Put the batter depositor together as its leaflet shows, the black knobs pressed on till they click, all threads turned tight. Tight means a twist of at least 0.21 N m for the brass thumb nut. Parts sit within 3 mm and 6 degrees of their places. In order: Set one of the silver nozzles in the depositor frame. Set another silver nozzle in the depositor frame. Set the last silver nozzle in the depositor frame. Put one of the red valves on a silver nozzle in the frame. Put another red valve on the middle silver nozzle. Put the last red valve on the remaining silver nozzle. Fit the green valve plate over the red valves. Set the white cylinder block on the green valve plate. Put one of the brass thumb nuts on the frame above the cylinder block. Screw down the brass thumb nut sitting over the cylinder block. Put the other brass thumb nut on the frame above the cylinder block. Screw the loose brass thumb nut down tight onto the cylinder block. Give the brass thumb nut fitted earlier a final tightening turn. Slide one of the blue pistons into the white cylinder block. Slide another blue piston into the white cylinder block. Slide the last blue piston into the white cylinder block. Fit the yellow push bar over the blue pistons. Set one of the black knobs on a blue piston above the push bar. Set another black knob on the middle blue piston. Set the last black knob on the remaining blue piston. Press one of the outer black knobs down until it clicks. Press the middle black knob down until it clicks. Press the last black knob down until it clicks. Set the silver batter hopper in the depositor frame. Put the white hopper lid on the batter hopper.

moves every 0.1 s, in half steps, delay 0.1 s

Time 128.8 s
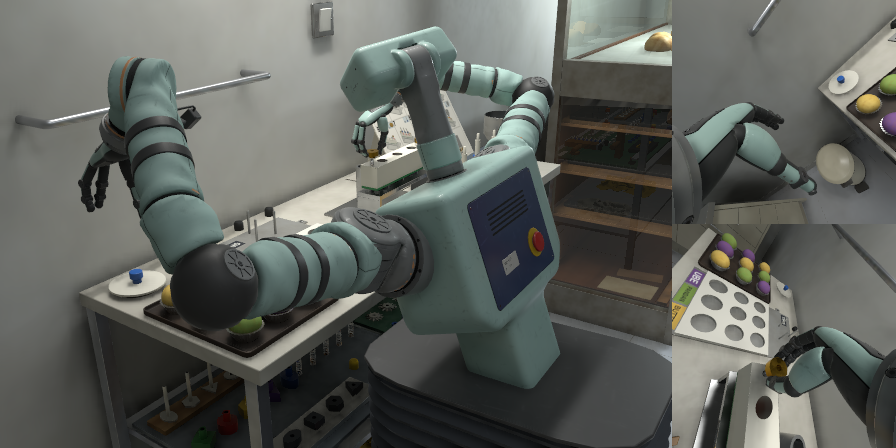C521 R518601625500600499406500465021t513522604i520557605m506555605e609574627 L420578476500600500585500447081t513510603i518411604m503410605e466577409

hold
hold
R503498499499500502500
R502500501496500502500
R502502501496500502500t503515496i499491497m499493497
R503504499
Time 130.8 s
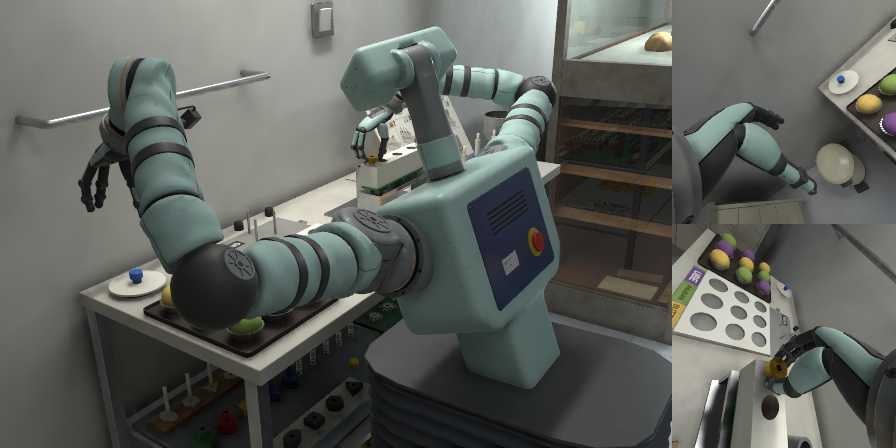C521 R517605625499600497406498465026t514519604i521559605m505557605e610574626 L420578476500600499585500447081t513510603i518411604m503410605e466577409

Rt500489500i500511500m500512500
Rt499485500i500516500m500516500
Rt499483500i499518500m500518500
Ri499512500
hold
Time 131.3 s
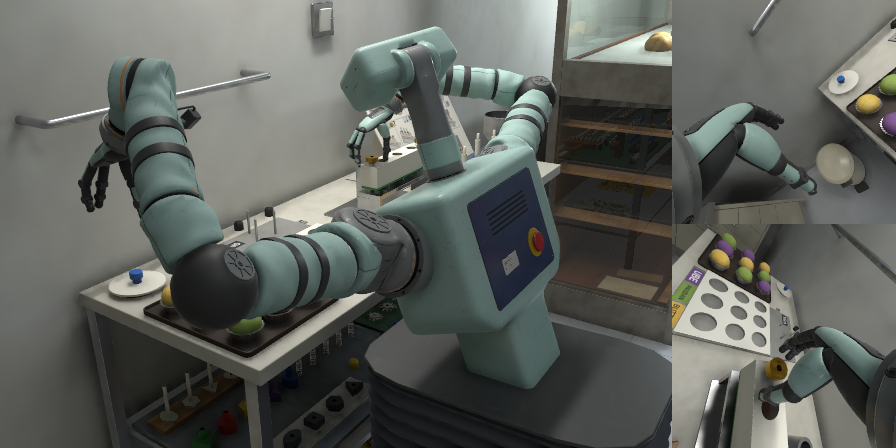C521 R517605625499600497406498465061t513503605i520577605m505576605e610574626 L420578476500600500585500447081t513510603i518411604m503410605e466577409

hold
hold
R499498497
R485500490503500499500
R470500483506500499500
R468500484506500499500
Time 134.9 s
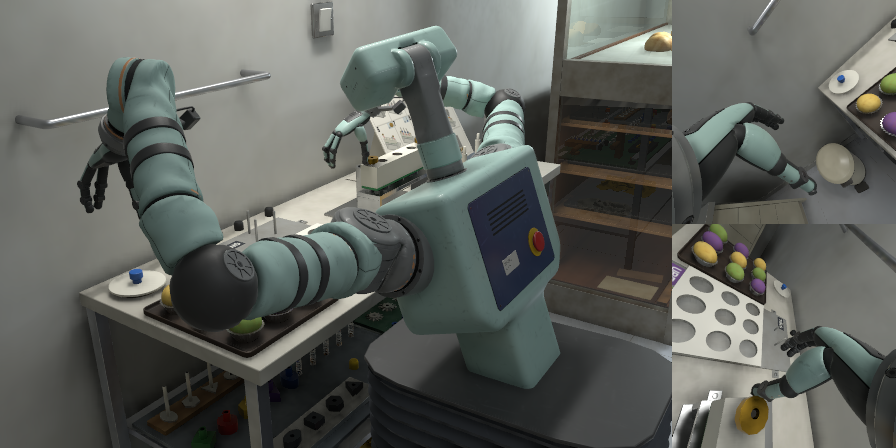C521 R504605621500600500406500466062t522506605i520580605m505580605e595582635 L420578475500600500585500447081t513510603i518411604m503410605e466577409

R525500513t487490499
R527500506t490485498
R527500496t496482498
R522498488t502483497
R516496482t508486498
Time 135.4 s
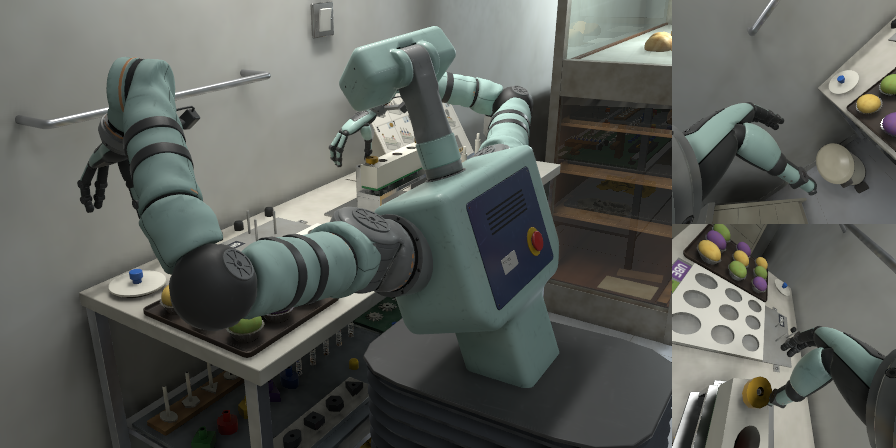C521 R508605623500600500406500465064t501504604i520580605m505580605e600580633 L420578476500600499585500447081t513510603i518411604m503410605e466577409

R508496477t511491499
R498498477t513497501
R490498482t512502502
R484496485t510507502
R479498491t505510502
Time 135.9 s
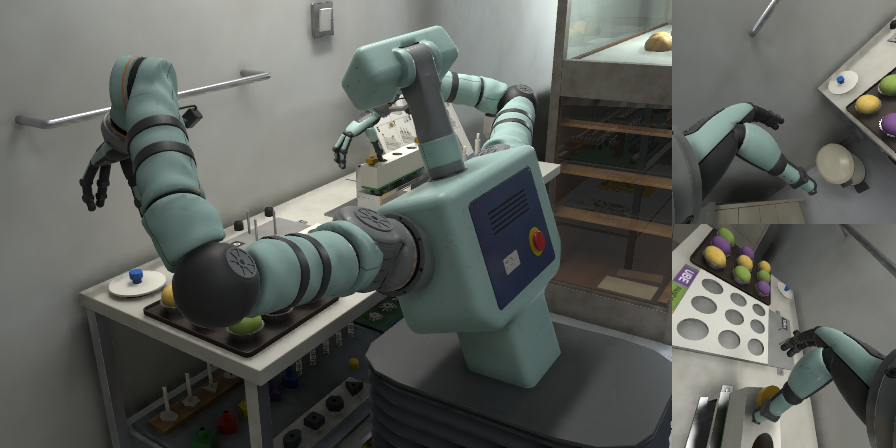C521 R510605619500600500406500465081t512486602i520580605m505580605e601579632 L421577476500600499585500447081t513510603i518411604m503410605e466577409

R480498501t500511502
R484500511t496510502
R489500517t493508501
R498498522t491506501
R505498525t490502501
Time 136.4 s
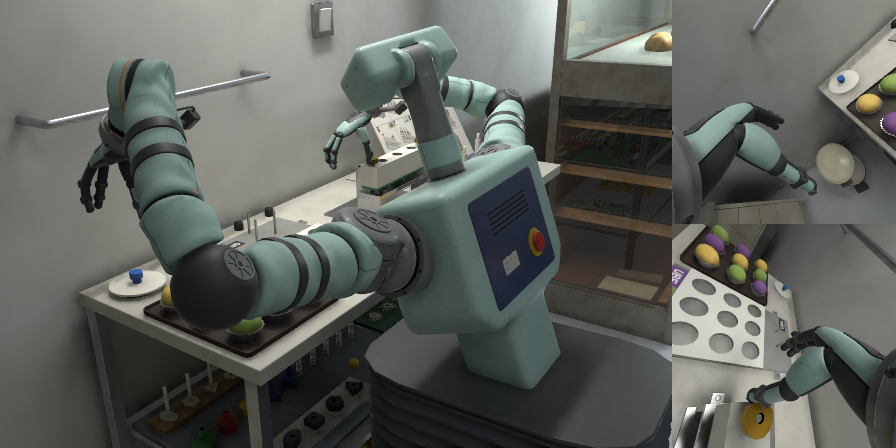C521 R505605619500600500406500466068t524500604i520580605m505580605e595582635 L420578475500600500585500447081t513510603i518411604m503410605e466577409

R513500520t488497500
R521500516t487493499
R527500510t488488498
R528500504t493484498
R533500504t499482498
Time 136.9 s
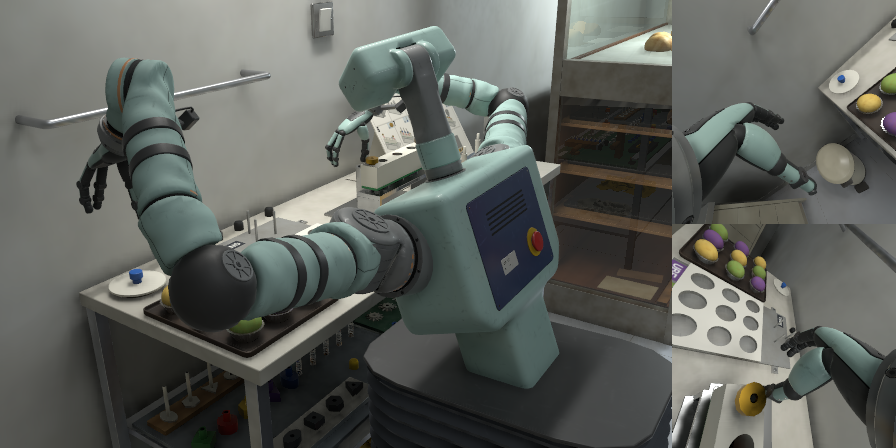C521 R507605623500600500406500465057t508511605i520580605m505580605e598581634 L420578475500600500585500447081t513510603i518411604m503410605e466577409

R533498507t504484498
R521496504t507491499
Rt506501501
Rt505505502
Rt503506502
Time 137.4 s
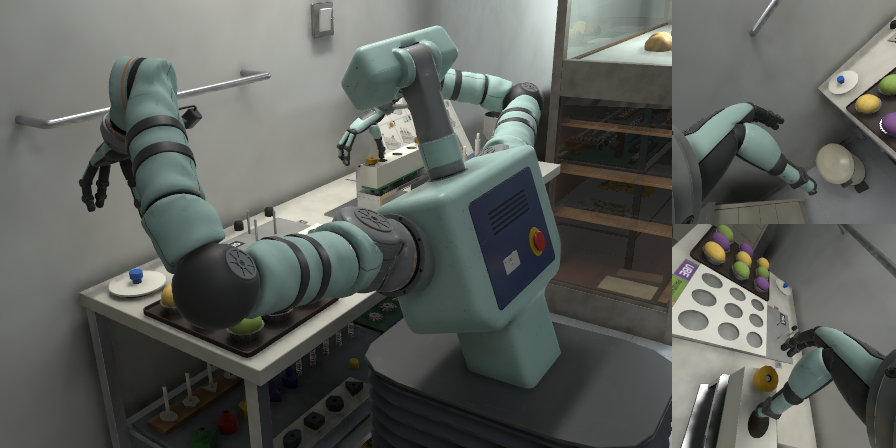C521 R512605624500600500406500465076t510492603i520580605m505580605e604578631 L421577475500600500585500447081t513510603i518411604m503410605e466577409

hold
hold
hold
hold
R493498493
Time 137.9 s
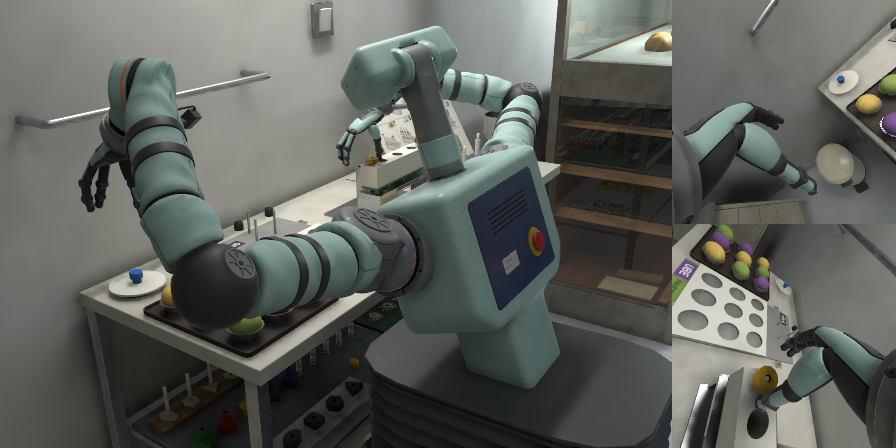C521 R512605624500600500406500465070t512498605i520580605m505580605e604578631 L420578476500600500585500447081t513510603i518411604m503410605e466577409

R486498484
R492496478
R501496477
R499496476t505508501
R493496474t506510502
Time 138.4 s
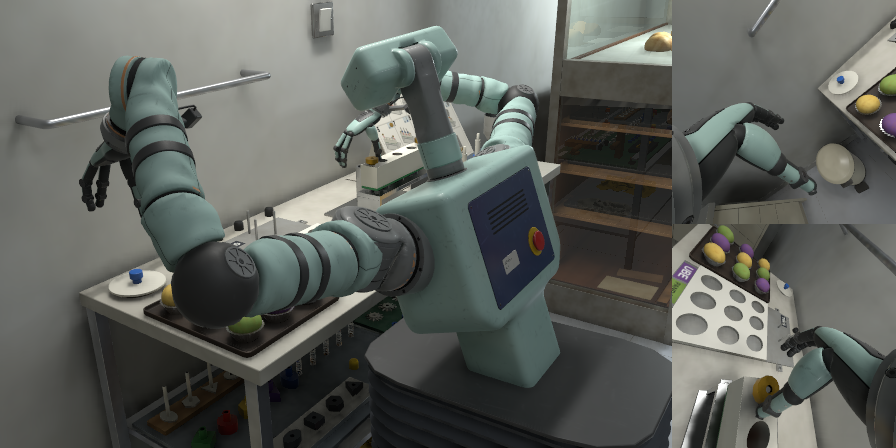C521 R511605622500600500406500465077t508491603i520580605m505580605e602579632 L421577476500600499585500447081t513510603i518411604m503410605e466577409

R484496480t505512502
R476496489t501512501
R477498499t497511501
R481498507t494509501
R488498516t492506501
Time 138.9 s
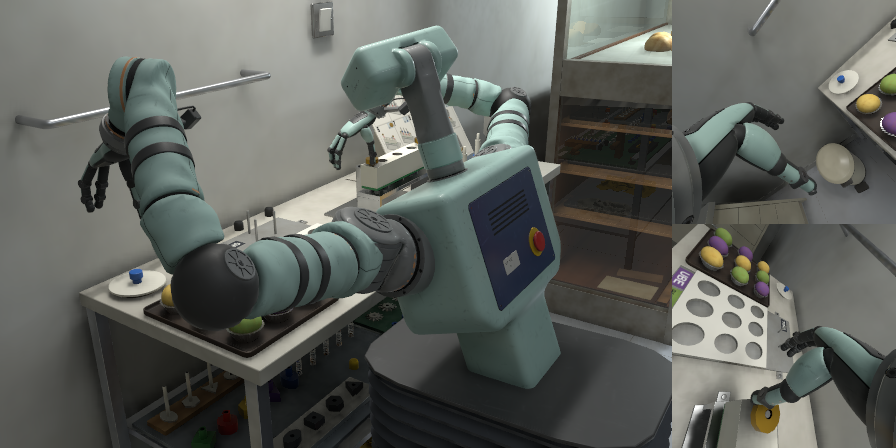C521 R507605618500600500406500465068t520500604i520580605m505580605e598581634 L420578475500600500585500447081t513510603i518411604m503410605e466577409

R494498520t491502500
R504498519t494498500
R511498516t496495500
R517498514t497492499
R522498510t498490499
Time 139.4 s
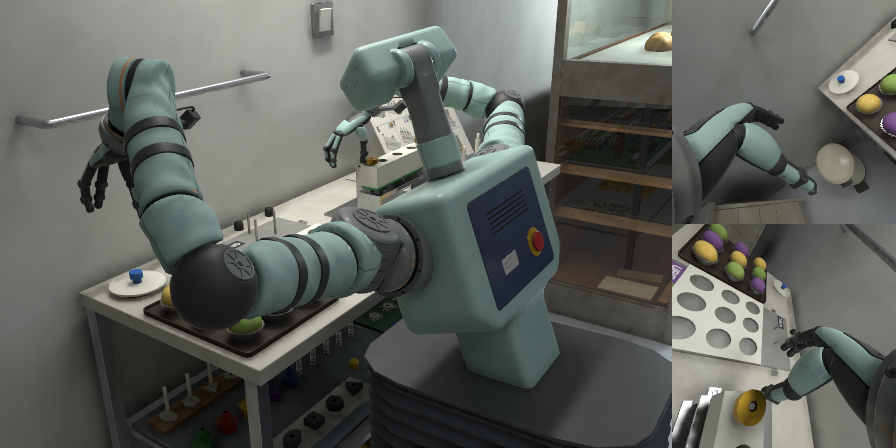C521 R505605622500600500406500465059t511508605i520580605m505580605e596582635 L420578475500600500585500447081t513510603i518411604m503410605e466577409

R525498502t500487499
R524496492t504485499
R520496484t507485498
R514496478t512488499
R505496474t514494500
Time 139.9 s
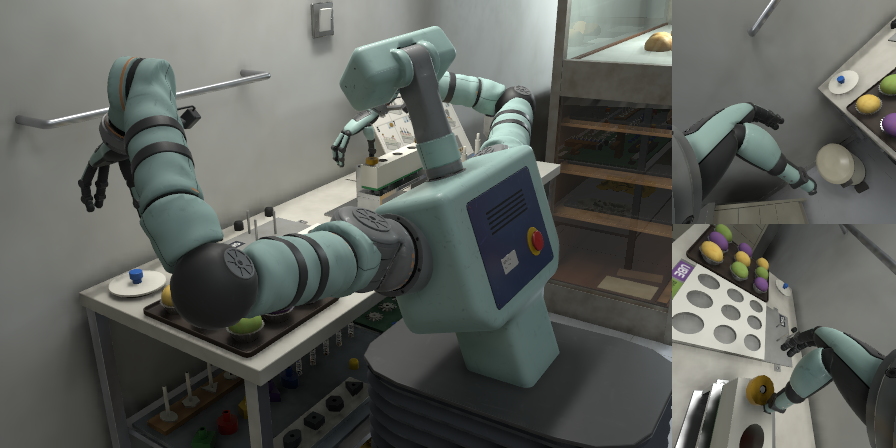C521 R510605623500600500406500465071t502496603i520580605m505580605e602580632 L420578476500600499585500447081t513510603i518411604m503410605e466577409

R496496476t513501501
R487498482t510505501
R481498488t506507501
R479498496t502508502
R479498503t499508502
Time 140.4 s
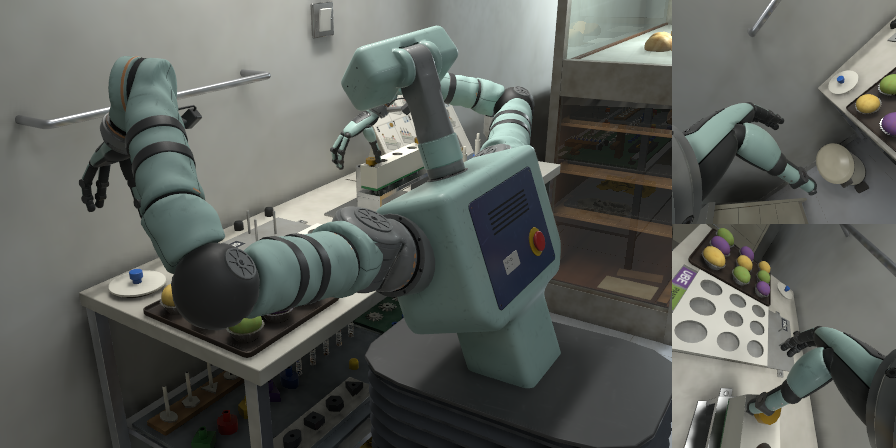C521 R508605618500600500406500465077t520491603i520580605m505580605e599581633 L421577476500600499585500447081t513510603i518411604m503410605e466577409

R476498504t496509502
R474498500t494509502
R484498499t493507501
Rt493501500
Rt494498499
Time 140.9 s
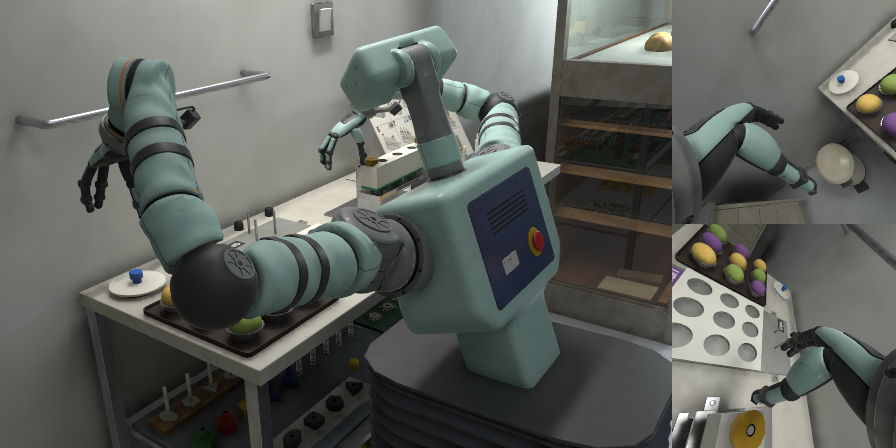C521 R502605618500600500406500465068t519500605i520580605m505580605e592584636 L420578476500600499585500447081t513510603i518411604m503410605e466577409

R504496498
Rt498498500
hold
R502490501t500508500i500494500m500494500
R504474500t500512500i500488500m500488500
